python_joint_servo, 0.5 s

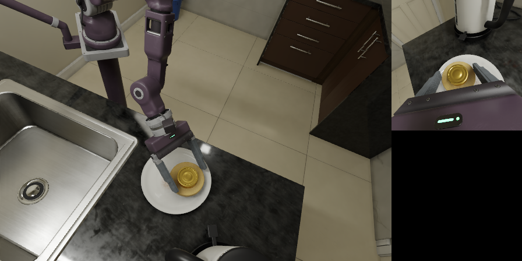R joints -28 53 -19 114 -23 -36 -153, 666 125 51, 68 26 -69, 36 -93 0, 92. Camera 857 -11 612, -48 31 -82, 36 92 14
arm.servo_j([-0.484, 0.923, -0.325, 1.994, -0.405, -0.630, -2.671])
arm.gripper.move(0.092)

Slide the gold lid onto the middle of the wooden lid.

arm.servo_j([-0.487, 0.936, -0.327, 1.997, -0.394, -0.642, -2.674])
arm.gripper.move(0.110)
